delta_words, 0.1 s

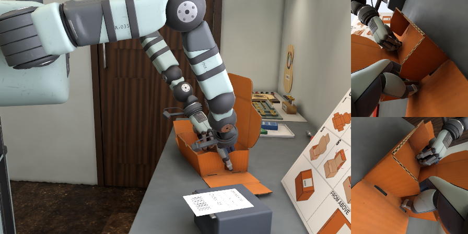R 156 374 897, 32 95 2, -3 -1 100, 0, tips 11 34 104, 16 43 105, 3 44 104, -10 43 101. L 104 372 1065, 25 96 13, -46 0 89, 2, tips 11 -30 104, 21 -43 104, 1 -44 105, -10 -45 102. Base. Camera 390, 0 25 97, 100 -1 0

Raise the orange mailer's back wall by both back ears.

R left 1 down 16 near 5 tipnear 1 tipleft 1t507533481i500482491m501493497r501497499 L down 2 tipaway 0 open 3t501501499i501497500m499497499r500497500 B500500500
